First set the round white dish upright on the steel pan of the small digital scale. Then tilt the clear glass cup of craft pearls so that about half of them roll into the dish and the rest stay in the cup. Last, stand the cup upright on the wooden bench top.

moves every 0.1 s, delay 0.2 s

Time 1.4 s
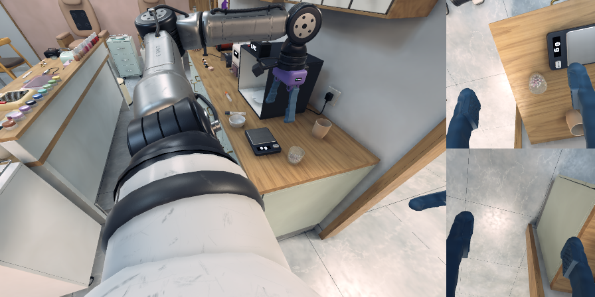C545 R576561265500600500472500596100e598523190 L543573362500600500472500596100e463526370

hold
L496504510500501500500e494490496
L490509527500503500500e486482492
L485514539500505500500
L483518544500506500490
L482521545501506500500
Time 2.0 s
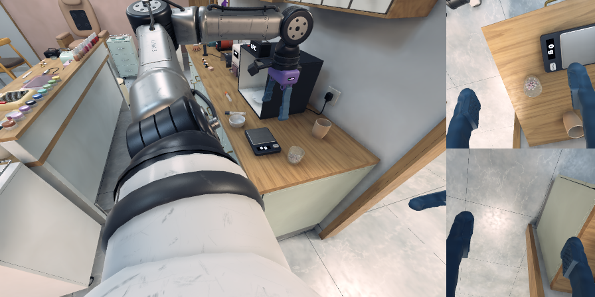C545 R576561265500600500472500596100e598523190 L540575368500600500474500597100e460522368

L482523545501507500489
L483524544502508500500
L484526543502508500489
L484527543502508500500
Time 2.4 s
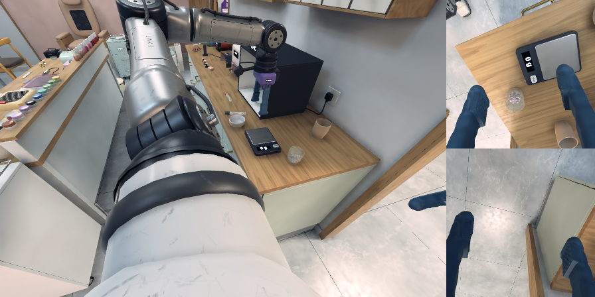C545 R576561265500600500472500596100e598523190 L532585390500600500485500599079e456519366

L484528542502508500488
L484530541502509500500
L485532540502509500487
L486533539502509500500
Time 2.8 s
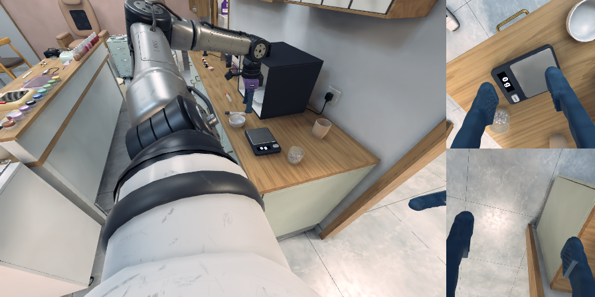C545 R576561265500600500472500596100e598523190 L525597408500600502498498600056e457522367

L486534538502509501489
L487537536502510500500
L488539534502510500500
L490540528502508500500
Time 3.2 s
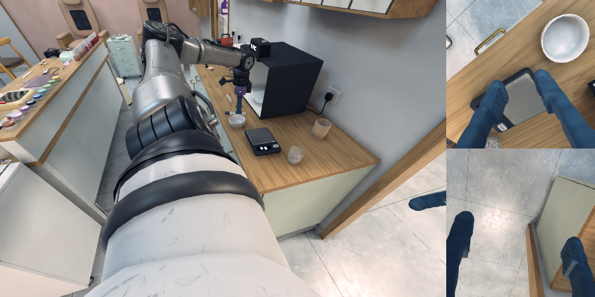C545 R576561265500600500472500596100e598523190 L518612426500600503512497599032e462532370

L493540520502506500500
L496529511502504500500
L499513503
hold
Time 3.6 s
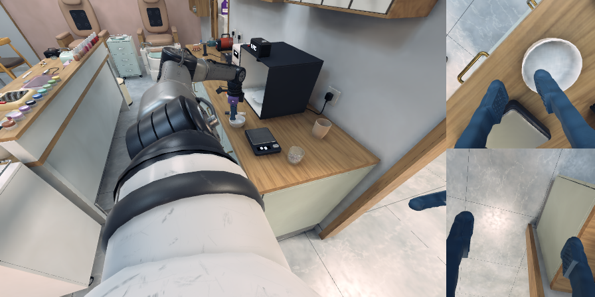C545 R576561265500600500472500596100e598523190 L514629436501600505523495597032e468546372

hold
L502502500
L507511500
L511521500
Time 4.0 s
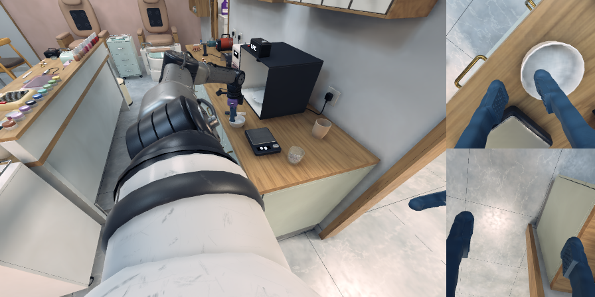C545 R576561265500600500472500596100e598523190 L513630437501600506524494597032e469548372

L510524500
L506522500500500500500
L503519500
L501515499
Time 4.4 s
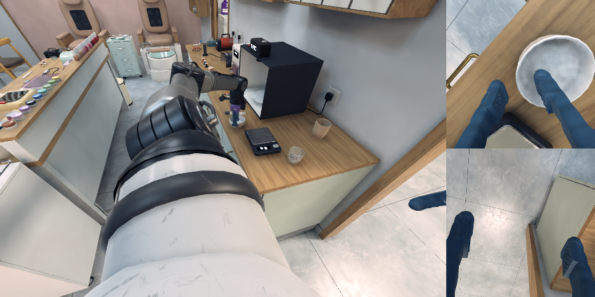C545 R576562265500600500472500596100e598523190 L517639437501600505524494597032e473555372

L500509500
L500503500
hold
L500499500500500500468
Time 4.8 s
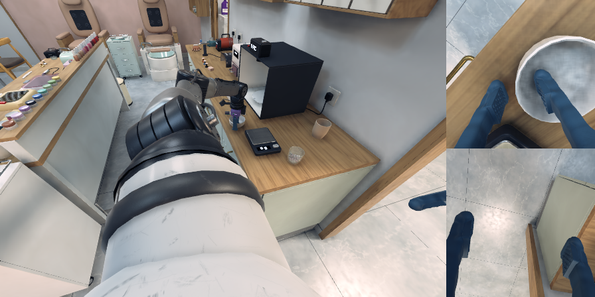C545 R576561265500600500472500596100e598523190 L518644437501600505524495597032e476560371

hold
hold
hold
hold
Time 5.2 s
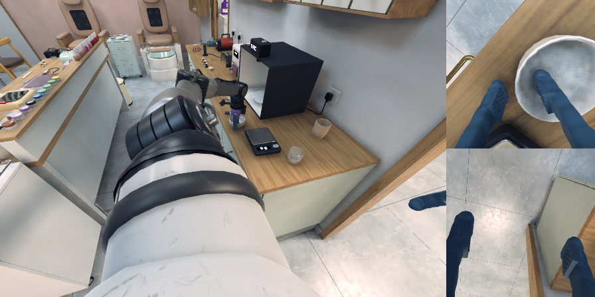C545 R576561265500600500472500596100e598523190 L518644437501600505524495597024e476560371

hold
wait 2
L502484498
L505467494500502500500
L510460485500507500500
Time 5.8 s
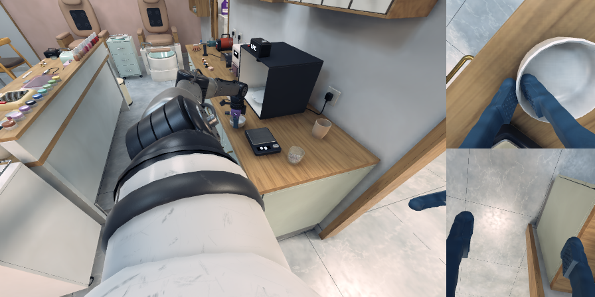C545 R576561265500600500472500596100e598523190 L518644437501600505524494597003e476560371

L517464476500511500500
L523472470499515500500
L527482466499519500500
L529491463499520500500
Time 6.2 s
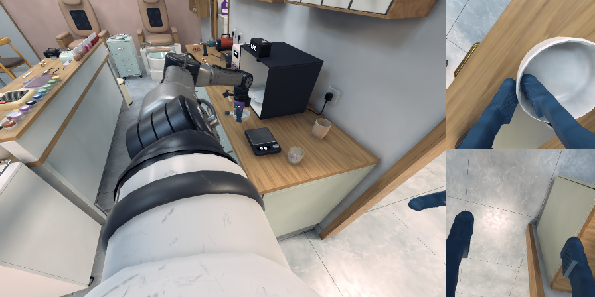C545 R576561265500600500472500596100e598523190 L523629431502600506533493594003e469548372

L529498462499520500500
L526507465499518499500
L521512472500514499500
L512509484500508500500
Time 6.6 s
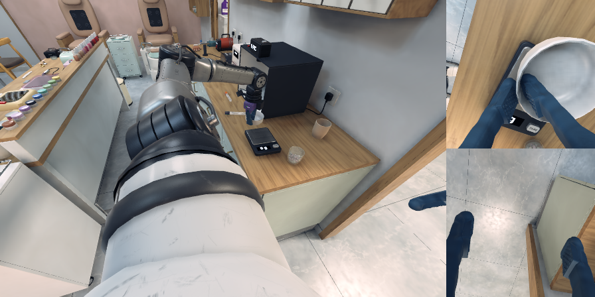C545 R576561265500600500472500596100e598523190 L535624415503600505559494580003e468544372

hold
hold
hold
L500508501
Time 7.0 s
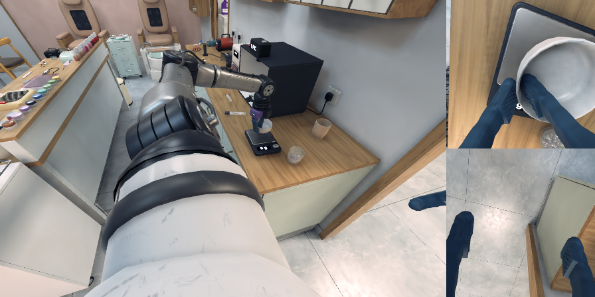C545 R576561265500600500472500596100e598523190 L540627407504600504570494572003e469547372

L500517501
L500518500
L500515500
L500511500
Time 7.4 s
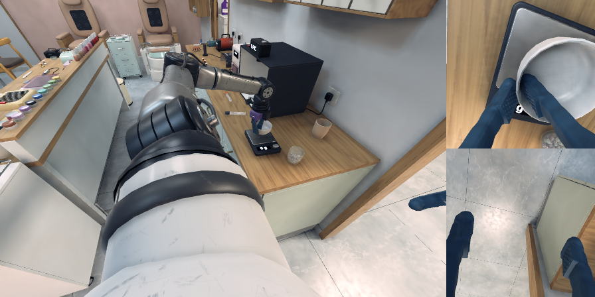C545 R576561265500600500472500596100e598523190 L540631407504600504569494572003e470549372

L500509500
hold
L500502500
hold
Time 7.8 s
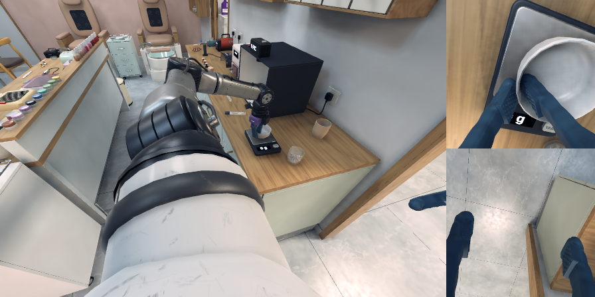C545 R576561265500600500472500596100e598523190 L541636407504600504569494572003e471552372

hold
L500500500500499500520
hold
hold
hold
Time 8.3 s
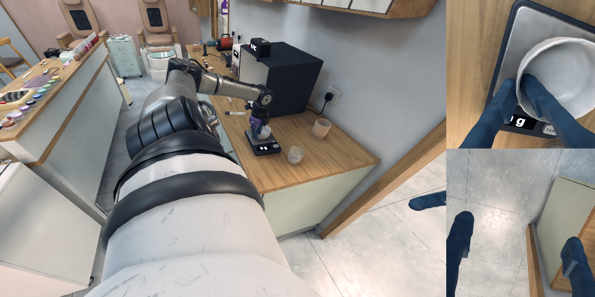C545 R576561265500600500472500596100e598523190 L540637407504600504569494572006e471552372

L501490499
L503474498
L509463494499502499517
L517460488497504498500
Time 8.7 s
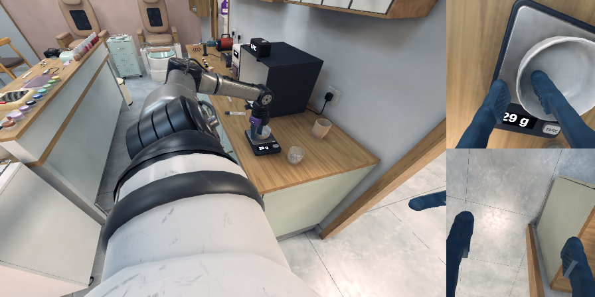C545 R576561265500600500472500596100e598523190 L540637407504600504569495572026e471551372

L526465482496505498540
L533473478495507498500
L538483474494508498527
L541492473493508497500
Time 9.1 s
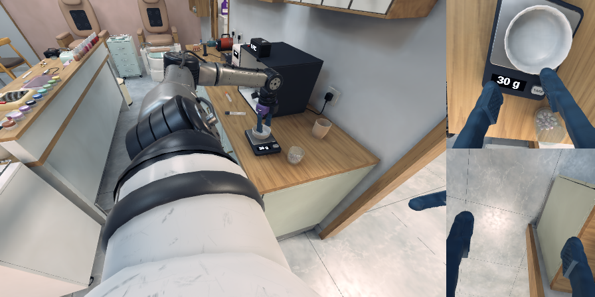C545 R576561265500600500472500596100e598523190 L546621403506600502571494570045e471549373

L542501472493508497500e532524497
L541508472493509498500e535522495
L536515475494508498500
L529521480496506498500
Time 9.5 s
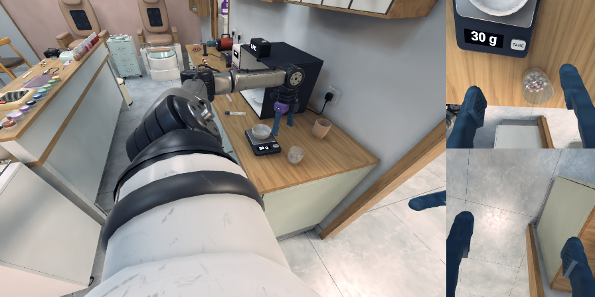C545 R576561265500600500472500596100e598523190 L565615390510599490580498560085e483559372

L519518486497503499500
L508508494499501499500
hold
hold
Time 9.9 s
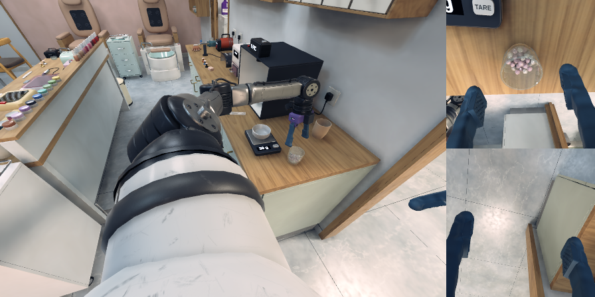C545 R576562265500600500472500596100e598523190 L578622381510598482585501552085e495567369

L500500500
L502508497
L505522491
L505531489
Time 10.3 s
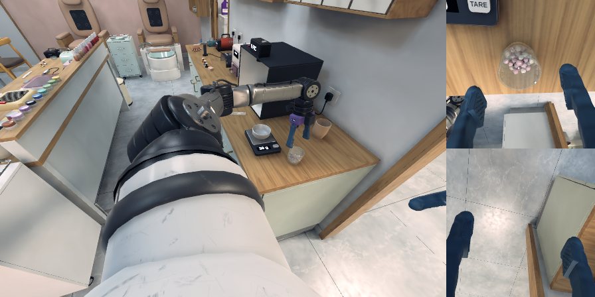C545 R576562265500600500472500596100e598523190 L579622381511598482585500552085e495567369

L504531492
L502527496
L500523497
L500515499
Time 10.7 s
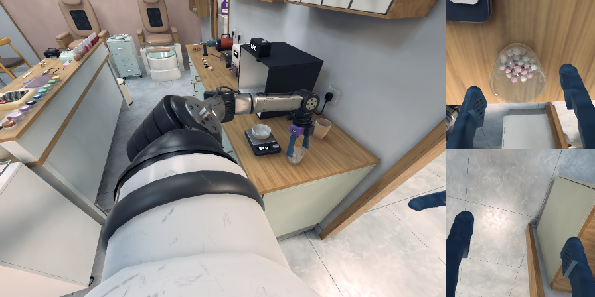C545 R576562265500600500472500596100e598523190 L580632378511598482585500552085e497572367

L500506500
hold
hold
L500500500501501500465
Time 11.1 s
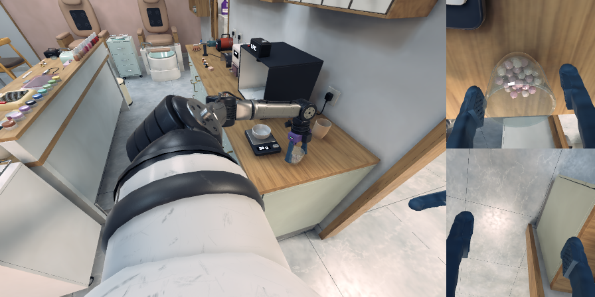C545 R576562265500600500472500596100e598523190 L581641377511598482585500552085e498575366

hold
L500500500500500500500
hold
hold
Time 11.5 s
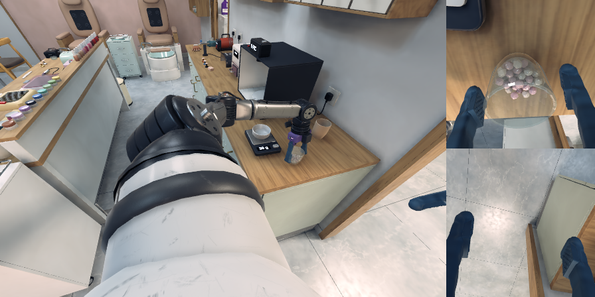C545 R576562265500600500472500596100e598523190 L581641377511598483586500551085e498575366

hold
hold
hold
hold
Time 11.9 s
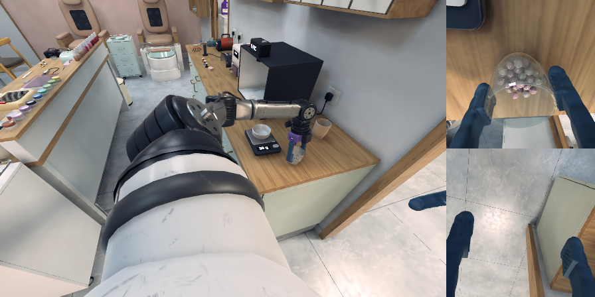C545 R576562265500600500472500596100e598523190 L581641377511598482586500552062e498575366

hold
L498482503
L494465508501500501500
L487460518509502505500
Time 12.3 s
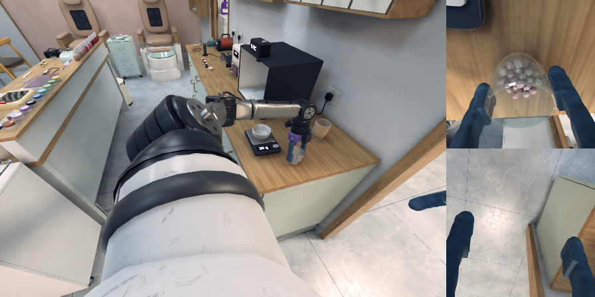C545 R576562265500600500472500596100e598523190 L580640377511598482586500552063e498575366

L480464526517505510500
L476471533521505513500
L474478537524505513500
L472485538525506513500
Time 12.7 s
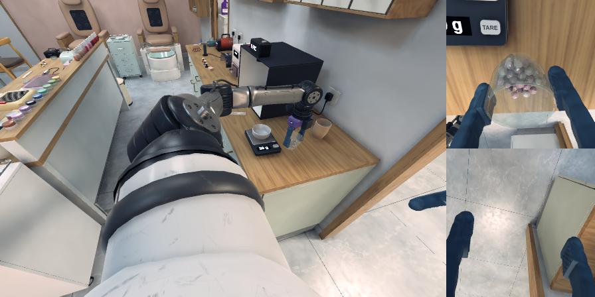C545 R576562265500600500472500596100e598523190 L574624386501600500588499548062e495567369

L472489538526507512500
L472491538526506512500
L472494538526506511500
L472497539527506510500
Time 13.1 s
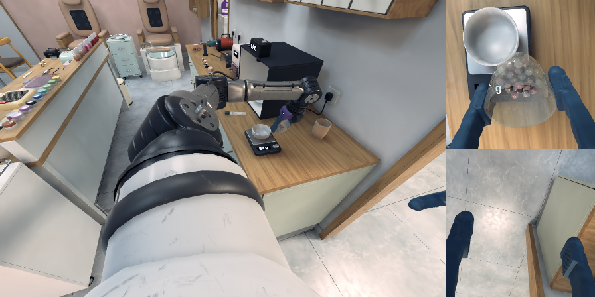C545 R576562265500600500472500596100e598523190 L561617403484591538592499539062e491562371

L472499540526506509500
L474502537522505508500
L477503531518504506500
L486502518511503503500
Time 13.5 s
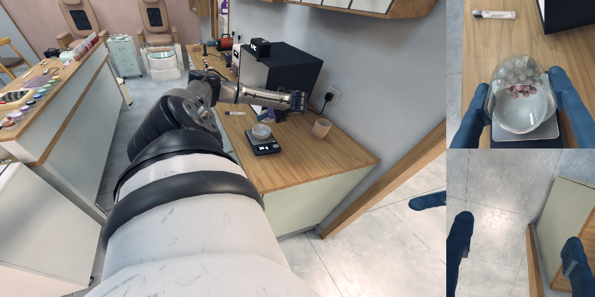C545 R576561265500600500472500596100e598523190 L549616420477567571595500531062e485559372

hold
hold
hold
hold
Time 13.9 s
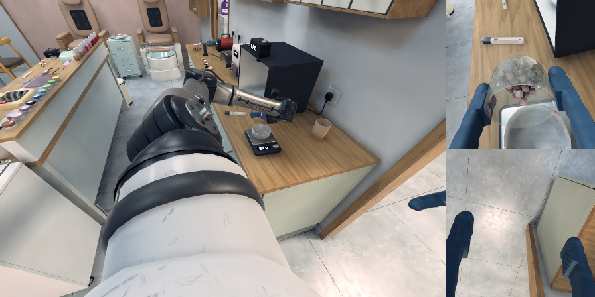C545 R576562265500600500472500596100e598523190 L544617427477556580596500528062e482559372

hold
L501505499509498496500
L501509497518496492500
L501511496521496491500
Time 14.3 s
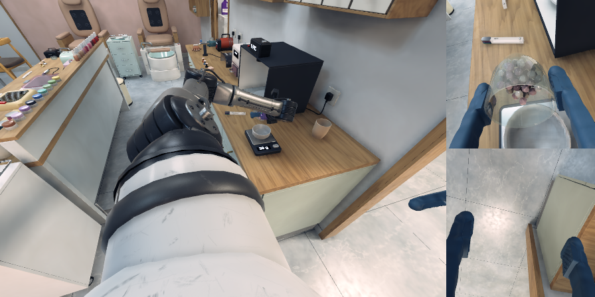C545 R576562265500600500472500596100e598523190 L544617427477555581596498528063e482559372

L501509497520496490500e511515496
L502507497519498491500
L502505497517499492500
L501504497512500495500
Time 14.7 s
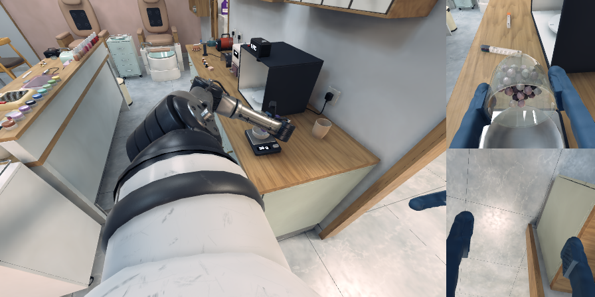C545 R576561265500600500472500596100e598523190 L545621425478531592592476530062e486565370

L500500498509500499500
L500498498507500501500
L500498498505499502500
L500500499501499507500
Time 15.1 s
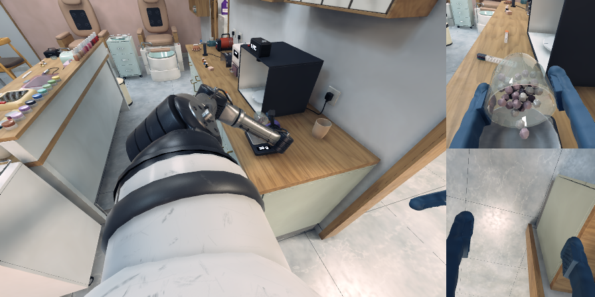C545 R576561265500600500472500596100e598523190 L545622424480515597591466525062e489570369

L500500500497499513500
L499500500496499515500
L499500500496499515500
L500500500495499514500
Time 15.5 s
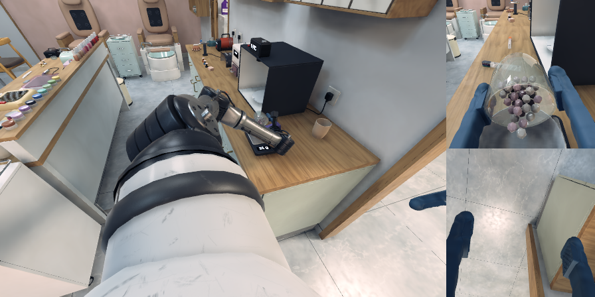C545 R576561265500600500472500596100e598523190 L545622424476512596594478526062e491572368

L500499500495499514500
L500500500496499515500
L500500500496498515500
L500500499496498514500
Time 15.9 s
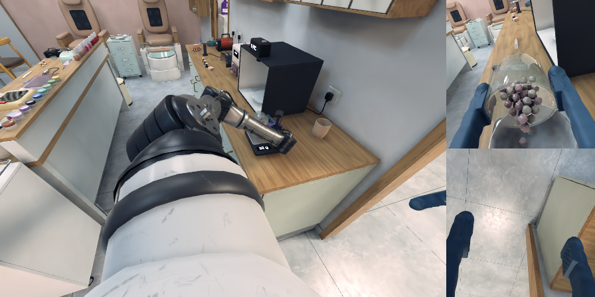C545 R576561265500600500472500596100e598523190 L545622424473513595596499528062e492571368

L499500500497499512500
L499500500500500502500
L500499500503501490500
L501500500504502485500
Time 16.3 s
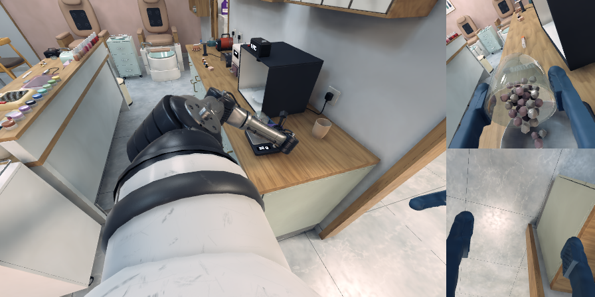C545 R576561265500600500472500596100e598523190 L545622424468512594593521529062e495572367

L501500500504501484500
L500499500504501484500
L500500500505501485500
L500500500505501485500
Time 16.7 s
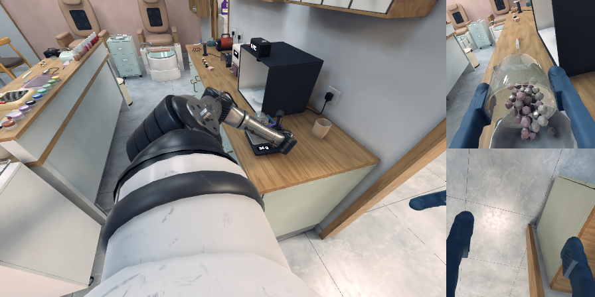C545 R576561265500600500472500596100e598523190 L545622424472513595596501528062e493572368

L501500500505502484500
L500500500504502484500
L500500500504501486500
L500499500503500492500
